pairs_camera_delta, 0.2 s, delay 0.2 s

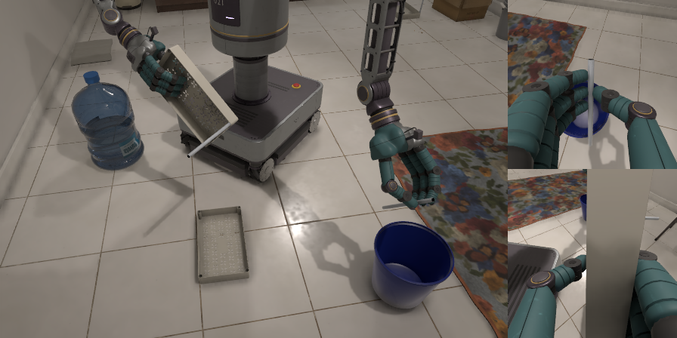R -280 -318 1394, 73 69 -1, -50 51 -70, 0, tips 0 -18 232, 37 8 231, 0 7 229, -37 6 230. L 476 89 1095, 32 94 -10, -92 29 -28, 6, tips 0 15 231, 37 -19 234, 0 -19 234, -37 -20 234. Camera 1291, -2 -74 -68

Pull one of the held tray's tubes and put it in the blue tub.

R: position x=+0 y=+0 z=+0 rotation rx=-0.3 ry=+0.2 rz=-0.3 thumb thumb_x=+0 thumb_y=+23 thumb_z=-11 index index_x=+0 index_y=-12 index_z=-5 middle middle_x=+0 middle_y=-11 middle_z=-5 ring ring_x=+0 ring_y=-8 ring_z=-3 | L: position x=+63 y=+23 z=+4 rotation rx=-3.2 ry=-1.9 rz=-4.1 grip=-6 thumb thumb_x=+0 thumb_y=-21 thumb_z=-11 index index_x=+0 index_y=+12 index_z=-4 middle middle_x=+0 middle_y=+12 middle_z=-4 ring ring_x=+0 ring_y=+11 ring_z=-3
